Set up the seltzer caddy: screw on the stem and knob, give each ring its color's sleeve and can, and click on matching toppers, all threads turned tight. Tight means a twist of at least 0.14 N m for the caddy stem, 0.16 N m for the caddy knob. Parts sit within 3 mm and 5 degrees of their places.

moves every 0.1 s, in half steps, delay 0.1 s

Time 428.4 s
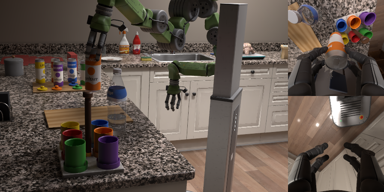C515 R551662798500600500448500415040t518472647i518528646m482528646r482472646e620586766 L457550581477597500503501400040t519528646i518473646m482472646r482526646e511521640

L560540423498494498500i502525491m502526491r502477492
L543548418498496498500i502525491m502526491r502477492
L523558419i502525491m502526491r502477492
L505566426498502500500i502525491m502526491r502477492
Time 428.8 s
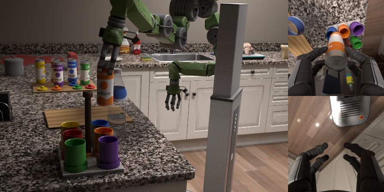C515 R551662798500600500448500415040t518472647i518528646m482528646r482472646e620586766 L469562562478597499506500400040t519528646i518473646m482472646r482526646e516526628

L497564449498504500500i502525491m502526491r502477492
L497554473498504502500i502525491m502526491r502477492
L497532493498504502500i502525491m502526491r502477492
Li502525491m502526491r503477493
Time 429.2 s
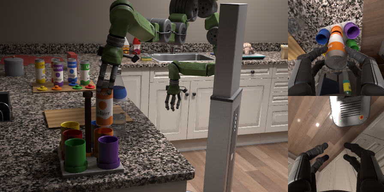C515 R551662798500600501448500415040t518472647i518528646m482528646r482472646e619586766 L468574553478597500504501400040t519528646i518473646m482472646r482526646e515528622

Li503525491m502526491r503477493
Lt499481493i503525491m503526491r503477492
Li503525491m503526491r503477492
Li503525491m503526491r503477492
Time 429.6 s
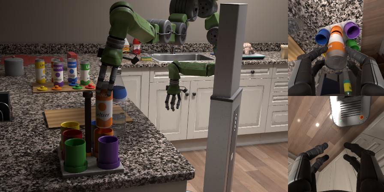C515 R551662798500600500448500415040t518472647i518528646m482528646r482472646e619586766 L468574554478597499503500400040t519528646i518473646m482472646r482526646e515529622

L500496502i503525491m503526491r503477492
Li503525491m503526491r503477492
L501496504i503525491m503526491r503477492
L501496504i503525491m503526491r503477492
Li503525491m503526491r503477492
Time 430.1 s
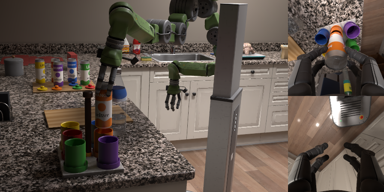C515 R551662798500600500448500415040t518472647i518528646m482528646r482472646e620586766 L468574554478597499503500400040t519528646i518473646m482472646r482526646e515529622

Li503525491m503526491r503477492
L504504503i503525491m503526491r503477492
L504526503498500500500i503525491m503526491r503477492
L504550503i503525491m503526491r503477492
L504568503i503525491m503526491r503477492
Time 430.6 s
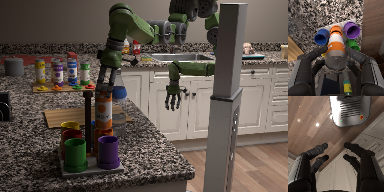C515 R551662798500600500448500415040t518472647i518528646m482528646r482472646e620586766 L468577554478597499503499400040t519528646i518473646m482472646r482526646e515531623

L504572503i503525491m503526491r503477492
L502570502i503525491m503526491r503477492
L501558504i503525491m503526491r503477492
L501542504i503525491m503526491r503477492
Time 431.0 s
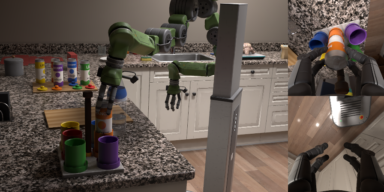C515 R551662798500600500448500415040t518472647i518528646m482528646r482472646e620586766 L468592553478598499503499400040t519528646i518473646m482472646r482526646e515539624

L504524503i503525491m503526491r503477492
Li503525491m503526491r503477492
Li503525491m503526491r503477492
Li503525491m503526491r503477492
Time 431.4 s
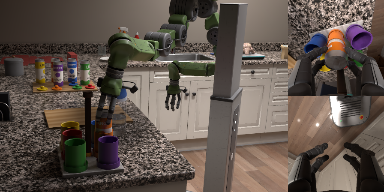C515 R551662798500600500448500415040t518472647i518528646m482528646r482472646e620586766 L468599554478597499503499400040t519528646i518473646m482472646r482526646e516542624

Li503525491m503526491r503477492
L501498504t499488497i502515496m502516496r502486496
Lt500498500i500503500m500503500r500497500
Lt500501500i500499500m500499500r500501500
L502500502t500501500i500499500m500499500r500501500
Lt500501500i500498500m500499500r500501500
